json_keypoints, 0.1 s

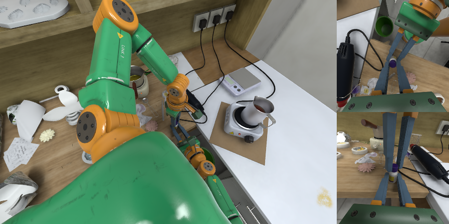R 274 243 18, 19 93 -30, 98 -20 0, 22. L 274 246 57, 1 0 -100, -95 -32 -1, 19. Camera 93 57 571, 31 41 -86, 80 -60 0
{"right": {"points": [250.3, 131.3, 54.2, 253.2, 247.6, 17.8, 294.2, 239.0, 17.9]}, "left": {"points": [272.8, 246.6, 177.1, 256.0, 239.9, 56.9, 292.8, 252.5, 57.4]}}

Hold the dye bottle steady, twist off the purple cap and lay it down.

{"right": {"points": [250.4, 130.9, 53.5, 258.3, 246.2, 17.4, 289.9, 239.5, 17.5]}, "left": {"points": [273.4, 246.4, 177.7, 264.0, 234.9, 57.7, 284.6, 256.5, 57.7]}}
